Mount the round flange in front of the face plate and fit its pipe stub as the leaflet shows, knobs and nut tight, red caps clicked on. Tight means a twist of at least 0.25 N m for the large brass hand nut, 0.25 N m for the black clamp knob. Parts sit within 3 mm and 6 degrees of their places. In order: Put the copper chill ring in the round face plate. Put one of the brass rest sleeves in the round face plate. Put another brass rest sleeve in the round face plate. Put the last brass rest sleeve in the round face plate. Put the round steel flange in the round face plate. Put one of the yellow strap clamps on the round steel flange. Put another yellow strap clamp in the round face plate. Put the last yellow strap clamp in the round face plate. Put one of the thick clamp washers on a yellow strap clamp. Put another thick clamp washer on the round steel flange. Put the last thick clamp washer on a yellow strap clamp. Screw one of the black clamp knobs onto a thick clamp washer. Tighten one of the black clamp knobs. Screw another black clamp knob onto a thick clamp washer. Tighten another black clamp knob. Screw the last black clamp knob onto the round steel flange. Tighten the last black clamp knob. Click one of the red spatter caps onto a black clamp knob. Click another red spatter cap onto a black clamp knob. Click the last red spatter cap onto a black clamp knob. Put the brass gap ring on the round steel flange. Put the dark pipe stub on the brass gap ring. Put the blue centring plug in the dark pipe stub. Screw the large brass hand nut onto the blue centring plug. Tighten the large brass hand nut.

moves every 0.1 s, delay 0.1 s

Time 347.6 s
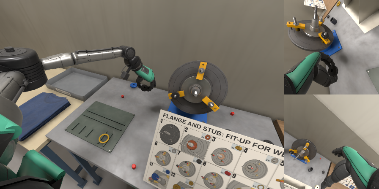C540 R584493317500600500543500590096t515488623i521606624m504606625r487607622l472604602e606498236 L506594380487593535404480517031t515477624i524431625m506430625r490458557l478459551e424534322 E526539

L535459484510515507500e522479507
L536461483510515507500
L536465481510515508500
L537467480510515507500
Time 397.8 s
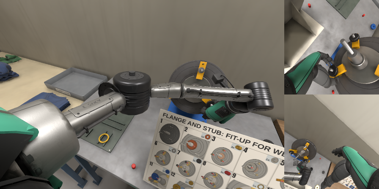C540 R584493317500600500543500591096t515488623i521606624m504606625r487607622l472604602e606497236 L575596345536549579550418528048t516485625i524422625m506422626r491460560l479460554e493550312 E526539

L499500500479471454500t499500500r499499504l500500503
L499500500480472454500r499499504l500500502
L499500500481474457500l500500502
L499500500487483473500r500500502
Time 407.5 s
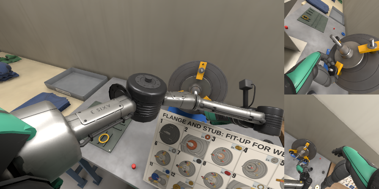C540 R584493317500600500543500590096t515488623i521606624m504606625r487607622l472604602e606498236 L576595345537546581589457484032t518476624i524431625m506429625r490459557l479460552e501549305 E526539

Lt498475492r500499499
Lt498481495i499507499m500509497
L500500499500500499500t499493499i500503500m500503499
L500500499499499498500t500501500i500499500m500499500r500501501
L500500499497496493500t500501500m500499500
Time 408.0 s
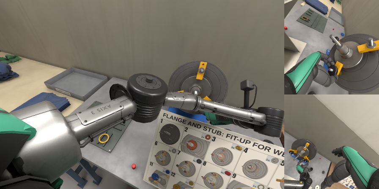C540 R584493317500600500543500590096t515488623i521606624m504606625r487607622l472604602e606498236 L576595345537546581589457484034t517477624i524430625m506428625r490459556l478459551e501549305 E526539

L500500500494492486500t500501500i500498500m500499500
L499501500489486474500t500502500i500498500m500498500
L499501500484480463500t500506500i499495500m500495500r500500501l500501501
L498500501482477458500t499506500i499494500m500495500r500500504l500501503e469501523
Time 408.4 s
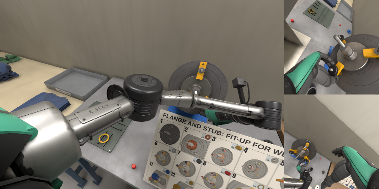C540 R584493317499600500543500591096t515488623i521606624m504606625r487607622l472604602e606498236 L575596344537545581574433503038t518480624i524427625m506426625r491460557l478459551e495552310 E526539

L498500501482477457500t498504500r500501504
L498500500481477456500t498502500r500500506l501501506e459512521
L499501499481477456500
L500500499481478456500r499499503
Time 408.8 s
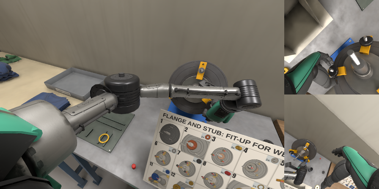C540 R584493317500600500543500591096t515488623i521606624m504606625r487607622l472604602e606498236 L575596345537543582514410541048t516485625i524422625m506422625r491460563l479461557e480556318 E526539

L500500499483480459500r499500502l500500502e459539499
L499500500489487473500
Lr500500501
hold
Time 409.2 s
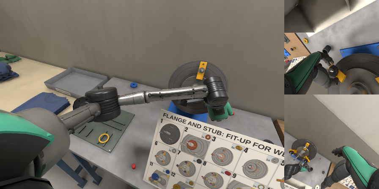C540 R584493317500600500543500591096t515488623i521606624m504606625r487607622l472604602e606497236 L575596345538542582462426555049t515485625i524422625m506422625r490460566l479461559e469567317 E526539

hold
L500501500500500500500
Lt500497500i500502500m500503500
Lt500491500i500508500m500508500
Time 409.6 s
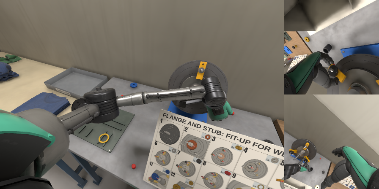C540 R584493317500600500543500590096t515488623i521606624m504606625r487607622l472604602e606497236 L575596345538542582462426555049t515485625i524422625m506422625r490460566l479461560e468567317 E526539

Lt500488500i500512500m500512500
Lt500489500i500511500m500511500
Lt500492498i500501500m500502499r500500499l500500499
L500499500t502477493i499506498m500508496r500500497l500500498
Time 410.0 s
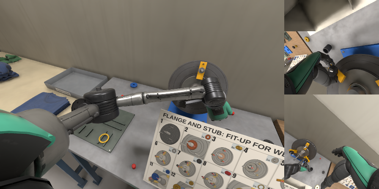C540 R584493317500600500543500591096t515488623i521606624m504606625r487607622l472604602e606497236 L575596345538542582462426555034t516479625i524430626m506430626r490460566l479461559e469567317 E526539

Lt503465486i498513495m500514493l501500497
Li498514495m500515493r500500497
Lt502465487i498518495m500519493r500500497l501499497
Lr500500497
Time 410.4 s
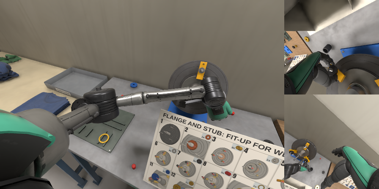C540 R584493317500600500543500591096t515488623i521606624m504606625r487607622l472604602e606497236 L575596345538542582462426555031t516476624i524430625m506429625r490460562l479461556e469567317 E526539

Lr500500497l500500498
Lt502464486i497516495m499519493r500499497l500500498
hold
L500500499502502503500r500499498l500499498
L501500499508509517500
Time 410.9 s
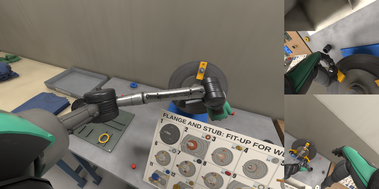C540 R584493317500600500543500591096t515488623i521606624m504606625r487607622l472604602e606497236 L575596345538542582462426555031t516476624i524431625m506430625r490459559l479460553e469567317 E526539

L501499499515517533500r500499498
L501499499519521542500
L501499499520522544500l500499499
L501499499520522545500m500517493r499499499
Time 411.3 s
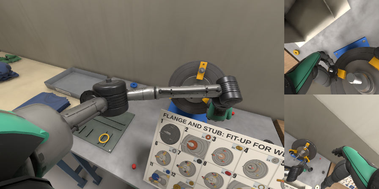C540 R584493317500600500543500591096t515488623i521606624m504606625r487607622l472604602e606497236 L575596345539541582505410543031t518477624i524431625m506431625r490458557l478459552e479558317 E526539

L500499500519521542500
L500499500512513527500t496463486
L499499500505505511500
Lt493464486i498518495
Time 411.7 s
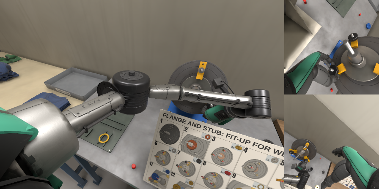C540 R584493317500600500543500591096t515488623i521606624m504606625r487607622l472604602e606497236 L575596345538542582560421512030t522476624i523430625m505431625r490457556l478458551e493550312 E526539

hold
L499499500501501503500
L499499500507507516500t492465486i499518495m501516494
L499499500513513527500
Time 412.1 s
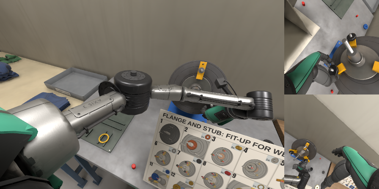C540 R584493317500600500543500591096t515488623i521606624m504606625r487607622l472604602e606497236 L576596344538542582563423510030t522476624i523430625m505431625r489457556l478458551e495549310 E526539

L499499500510511522500t491464486
hold
L498498501t490465486
hold
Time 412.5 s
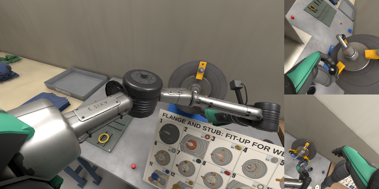C540 R584493317499600500543500590096t515488623i521606624m504606625r487607622l472604602e606497236 L575596344538543582580440494030t521476624i524430625m505431625r489457556l478458551e498548308 E526539

Lt497474492i498514497m501512496
L498499501501500500500t498491498i499505499m500505499
Lt501500500i500499500m500500499
L498499501499499498500t500501500i500499500m500499500
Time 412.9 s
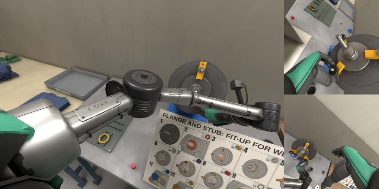C540 R584493317499600500543500591096t515488623i521606624m504606625r487607622l472604602e606497236 L576596344538542582579440494032t521477624i524429625m505431625r489457556l478458551e498548308 E526539

L499498501498497495500t500501500i500498500m501498500
L499499500496495491500t500501500i500498500m500498500
L500500500494493486500t499506500i500494500m500495500r500501501l500501501
L500500500491491481500t497509500i500493500m501491500r501503503
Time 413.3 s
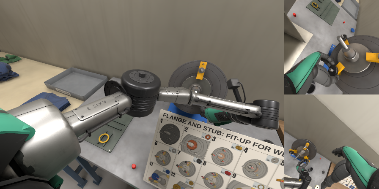C540 R584493317500600500543500591096t515488623i521606624m504606625r487607622l472604602e606497236 L575595344538542583574432501038t520479625i524427625m505427625r490457556l478458551e496549310 E526539

L499500500490489478500t496506500i500496500m501494500r500502506l501502505
L499500500489488476500t496502500m501498500l501501504
L499500499489488477500r500500503
L500500500493493485500t499499500r500500502l500500502
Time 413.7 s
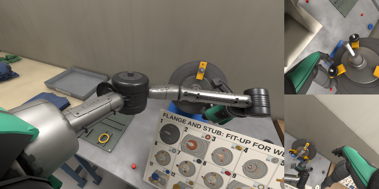C540 R584493317500600500543500591096t515488623i521606624m504606625r487607622l472604602e606498236 L575596345538542583551416520050t517486625i524421625m506421625r490460561l478460555e491551313 E526539

L500500500r500500502
Lr500500502l500500502
Lr500500502
Lt499497500i500503500m500503500r500500502l501501502
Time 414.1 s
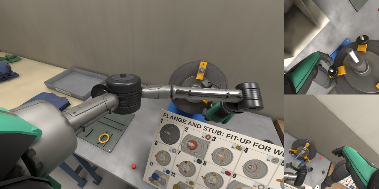C540 R584493317500600500543500591096t515488623i521606624m504606625r487607622l472604602e606498236 L575596344538542582538412528049t516485625i524422625m506421625r490460564l478460558e487553315 E526539

Lt499491500i500509500m500509500
Lt500488500i500512500m500512500
Lt500489500i500508500m500511500
Lt501491498i499503499m500503498r500500499
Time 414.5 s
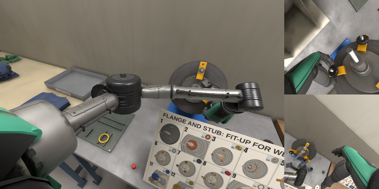C540 R584493317500600500543500591096t515488623i521606624m504606625r487607622l472604602e606497236 L575596344538542582538412528034t515479625i524431626m506429626r490460566l479461559e487553315 E526539

Lt502477493i498508497m500509495r500500497l500499498
Lt504465486i498515495m500516492l501500497
Li498516495r500500497l501500497
Lt504464486i498518495m499519493r500500497l501499498
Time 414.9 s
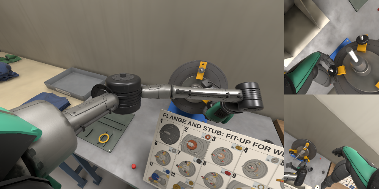C540 R584493317500600500543500591096t515488623i521606624m504606625r487607622l472604602e606497236 L575596345538542582538412527031t515476624i524431625m506429625r490460563l479461557e487553315 E526539

Lr500500497l501500498
Lr500500497l500500498
Ll500500498
Lt503464486r500499497l500499498
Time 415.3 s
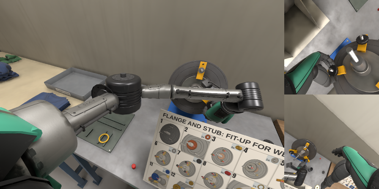C540 R584493317500600500543500591096t515488623i521606624m504606625r487607622l472604602e606497236 L575596345538542582538412527031t515476624i525432625m505430625r490460559l479461554e487553315 E526539

L499500499501501502500
L500500499506506513500
L500499499511512525500r500499499l500499499
L500499500514516531500
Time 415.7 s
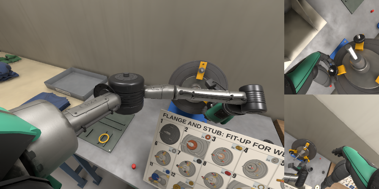C540 R584493317500600500543500591096t515488623i521606624m504606625r487607622l472604602e606497236 L576596344538542582555418517030t520477624i524432625m504432625r490459557l479459552e492551312 E526539

L500499500514515530500t498464486m501516494r500499499l500499499
L499498500510510520500t493464486i498519494m502514495r499499499
L498497501t488465486r499499499
hold
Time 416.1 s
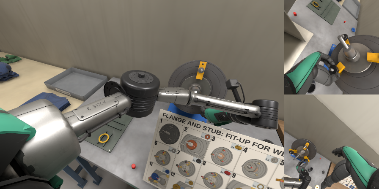C540 R584493317500600500543500590096t515488623i521606624m504606625r487607622l472604602e606497236 L575596344538542582577436497028t526474624i525431625m505432625r490458556l478458551e497548309 E526539

Lt486467486m501515493r500499499
Lt494474491i498513496m501512495r500499500
Lt496491498i499504499m501505499
Lt501501500i500499500m500500501r500501500
Lt500501500i500499500m500499500
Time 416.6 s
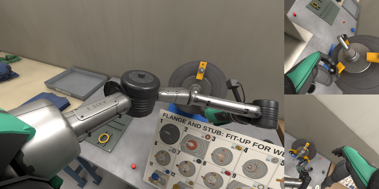C540 R584493317500600500543500591096t515488623i521606624m504606625r487607622l472604602e606497236 L575596345538542582577436498030t526476624i524430625m505430626r490458556l478458551e497548309 E526539

Lt499502500i500499500m500499500
Lt499502500i500498500m500498499
Lt498506500i500495500m500495499r500500502l500501501
Lt494510500i500490500m501489499r500501504
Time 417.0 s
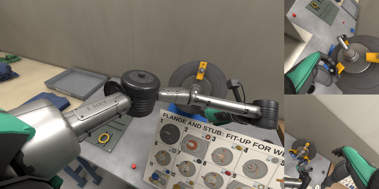C540 R584493317500600500543500591096t515488623i521606624m504606625r487607622l472604602e606497236 L575595345538542582577436497037t525479624i525427625m504427625r490458557l478459551e498548309 E526539

Lt493508500i499492500m502492500l501502505
Lt493505500r500501506l501501504
Lt495501500m501500500
Lr500500504l500500502
